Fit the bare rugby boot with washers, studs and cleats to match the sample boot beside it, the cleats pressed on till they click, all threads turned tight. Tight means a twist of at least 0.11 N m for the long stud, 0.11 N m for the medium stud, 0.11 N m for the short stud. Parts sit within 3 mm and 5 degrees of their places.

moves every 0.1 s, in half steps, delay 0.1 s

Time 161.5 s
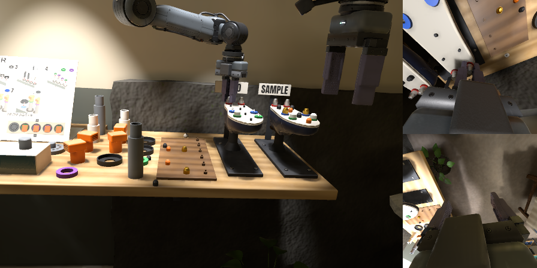C516 R564521383500600500507500400094e480478350 L529548512500600500421500561016e456482481

L500502500500540500500
L500502500500542500500e499500504
L500502500500542500500e497502497
L500502500500540500500e499502496
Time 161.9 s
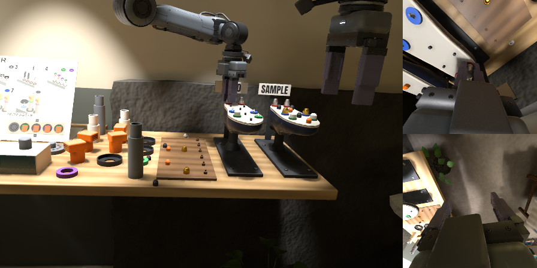C516 R564521383500600500507500400094e480478350 L529548512500600500444500583016e456481482

L500500500500492500500e500500500
hold
hold
hold
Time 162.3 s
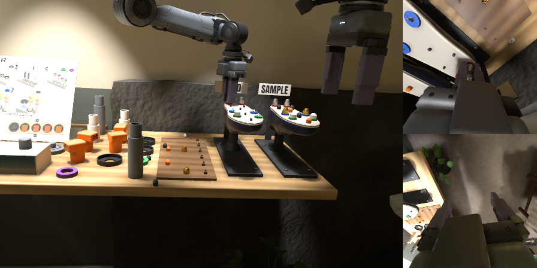C516 R564521383500600500507500400094e480478350 L529548512500600500444500583016e456482481

hold
L500500500500526500500e501500499
L500500500500554500500e500500497
L500500500500564500500e500500497
L501500499500566500500e500498503
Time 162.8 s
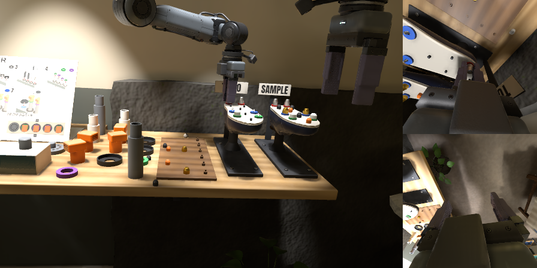C516 R564521383500600500507500400094e480478350 L529548512500600500467500594016e456482481

L501500499500568500500e501496510
L501500499500562500510
L500500497499538499507
hold
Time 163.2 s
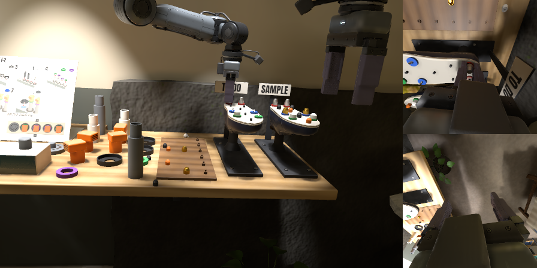C516 R564521383500600500507500400094e480478350 L529548513500600500512500599017e456481483

hold
L500498500
L500486503e513504479
L500474500500496500500e519508453
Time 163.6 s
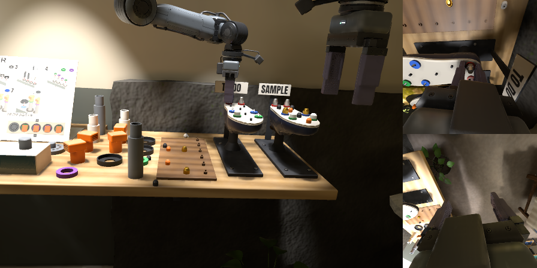C516 R564521383500600500507500400094e480478350 L529547512500600500515500599024e456481484

L487468490500480500500e513514425
L472472483501460501500e496516414
L462494481500438503500e469516438
L460514483500428503500e451514470
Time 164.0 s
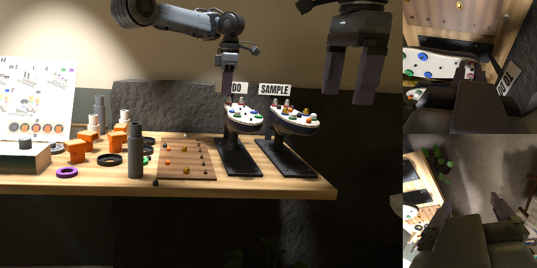C516 R564521383500600500507500400094e480478350 L525541510500600500493500600024e458483469

L476514490500452500500e466508491
Le494502503
L503500500501496499503
L490510496500472500500
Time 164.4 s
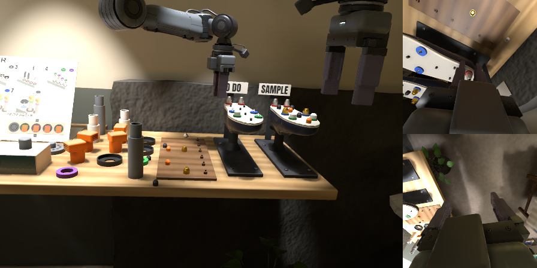C516 R564521383500600500507500400094e480478350 L521543508500600500465500594024e452485465

L475524489499436501500
L470528484500418500500
L475528486501416499500
L476528487500416500500
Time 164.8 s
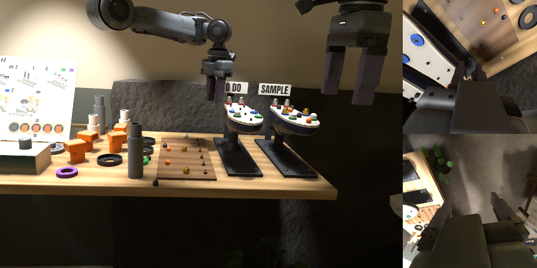C516 R564521383500600500507500400094e480478350 L516548505500600500425500566027e444486464

L476526487500414500500
L476526484500416500500
L476528487500416500500
L477528489500414500500
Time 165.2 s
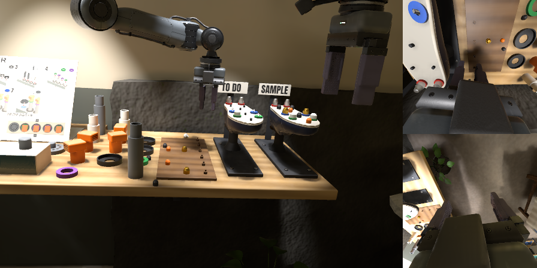C516 R564521383500600500507500400094e480478350 L511554502500600500400500506027e435487462

L477526489500416500500
L476526487500416500500
L476528487500416500500
L477528489500416500500
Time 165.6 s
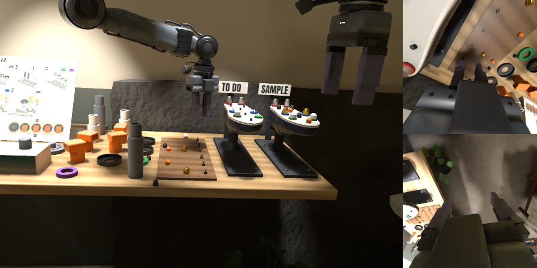C516 R564521383500600500507500400094e480478350 L505560500500600500418500443027e429486459

L476530487501416501500
L477532486501416501500
L476534487500416500500
L476536487500418500500
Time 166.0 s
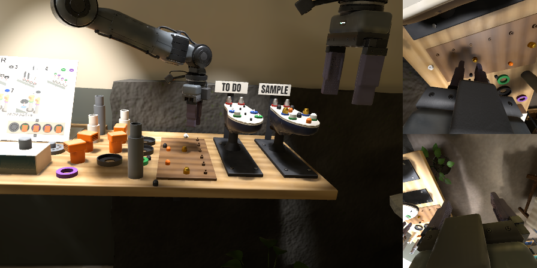C516 R564521383500600500507500400094e480478350 L500567497500600500469500405027e425486454

L476536487500422500500
L480534489500432500500
L486534491500448500500
L493528496501468501500
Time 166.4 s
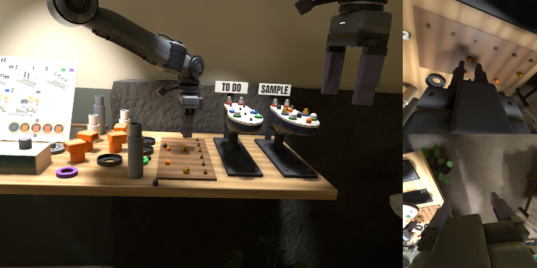C516 R564521383500600500507500400094e480478350 L496574495500600500520500402027e428485447

L497520500
L499512501500498500500
L500504500
hold
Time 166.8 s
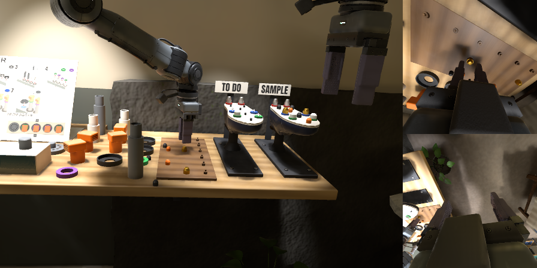C516 R564521383500600500507500400094e480478350 L494579494500600500535500406027e430485445

hold
hold
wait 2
L500510500
L500518503
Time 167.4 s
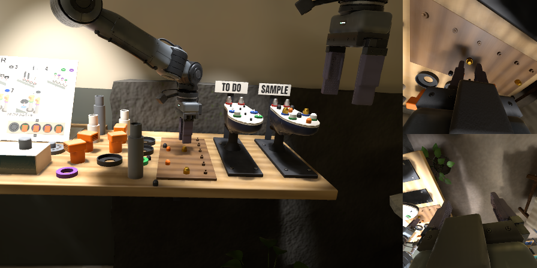C516 R564521383500600500507500400094e480478350 L495579494500600500534500406027e430485445

L501522501501502499500
L500526500
L497524500
L499516501
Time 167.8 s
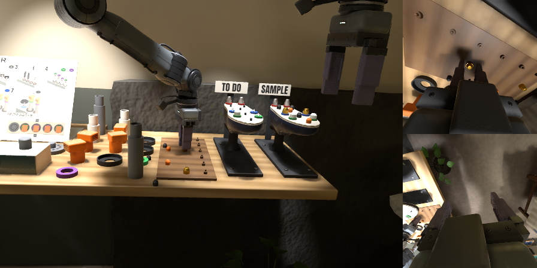C516 R564521383500600500507500400094e480478350 L495585494500600500533500406027e432485446

L501510501
L501506501
hold
L500500500
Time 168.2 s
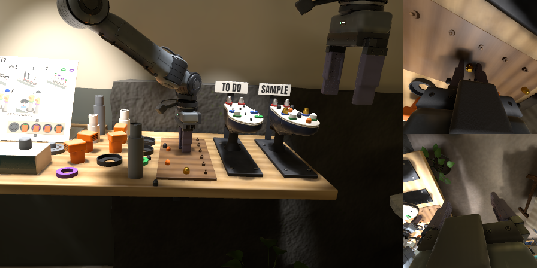C516 R564521383500600500507500400094e480478350 L495587495500600500533500406027e433485447

L500500500500500500483
hold
hold
hold
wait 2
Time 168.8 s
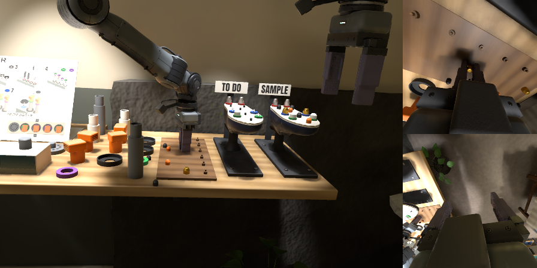C516 R564521383500600500507500400094e480478350 L495587495500600500533500406017e434485447

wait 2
L501486499
L503470497500496500500
L513454493500476500500
L524444490500452500500e493500493
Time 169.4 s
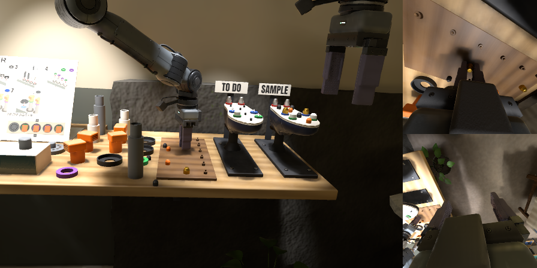C516 R564521383500600500507500400094e480478350 L495584494500600500535500406016e432485446

L531442486499434501500e496502501
L530448487499422501500e506500500
L531452486500416500500e511500503
L530456485500416500500e516502504
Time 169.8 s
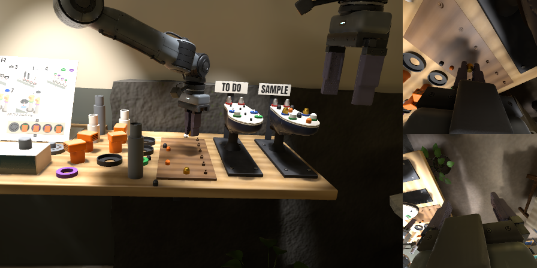C516 R564521383500600500507500400094e480478350 L501571492500600500574500433016e432485445

L527460487500414500500
L528460489500414500500
L530460487499414501500
L528462489499414501500
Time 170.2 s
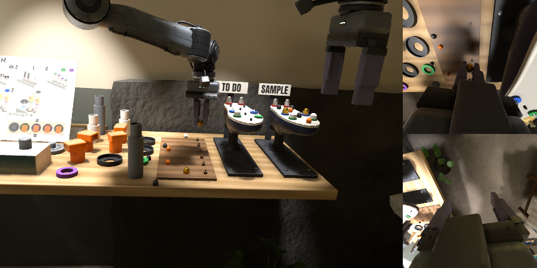C516 R564521383500600500507500400094e480478350 L507562489500600500600500493016e437486445

L527464487500416500500
L527462487500416500500e517504548
L528462489499414501500e504504575
L525462492499414501500e501502583
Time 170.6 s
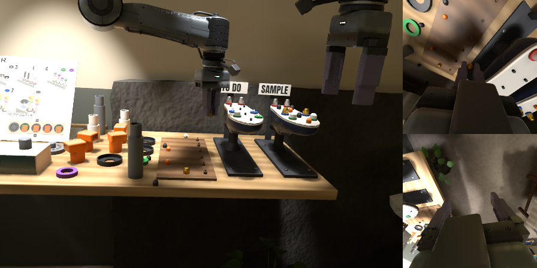C516 R564521383500600500507500400094e480478350 L513554486501600500588499548016e443486452

L530460487500414500500e505496582
L533458485500414500500e508494576
L534458486499418501500e514492562
L535462485497424500500e518492541
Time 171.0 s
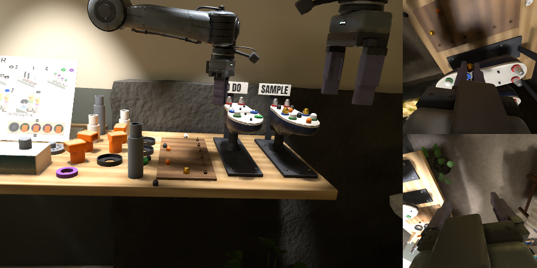C516 R564521383500600500507500400094e480478350 L519545483500600501539499592016e444486470

L537472483499436499500e523494517
L531486483500450500500e523496500
L520500492500468500500e514500486
L508510497500484500500e503504477
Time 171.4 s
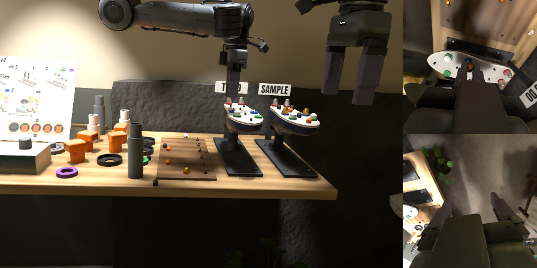C516 R564521383500600500507500400094e480478350 L528538479500600500483500599016e449484476

L501510499
hold
L500500500
hold
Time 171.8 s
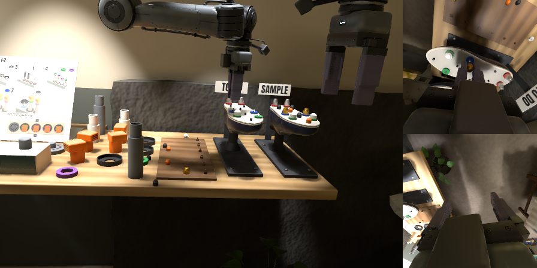C516 R564521383500600500507500400094e480478350 L529540479500600500476500597016e449485472

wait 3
L500502500
L500506500
L500510500
L500510500e494502483
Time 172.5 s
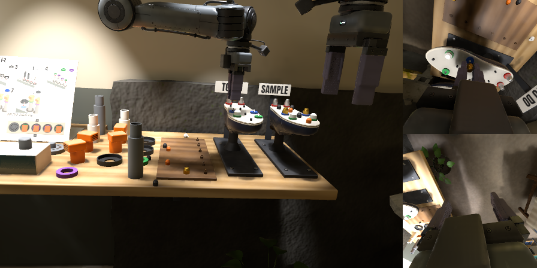C516 R564521383500600500507500400094e480478350 L529540479500600500476500597016e449485472

L500510500e493502484
L500510500e497502486
L500510500e499500487
L500510500
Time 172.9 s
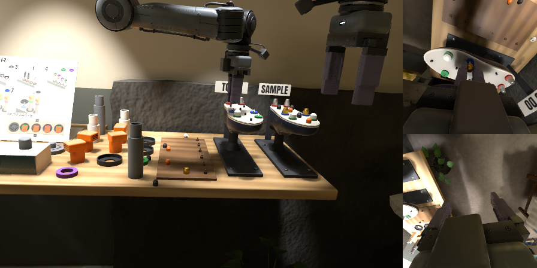C516 R564521383500600500507500400094e480478350 L529543479500600500476500597016e449485468

L500510500
L500510500
L500508500
L500508500
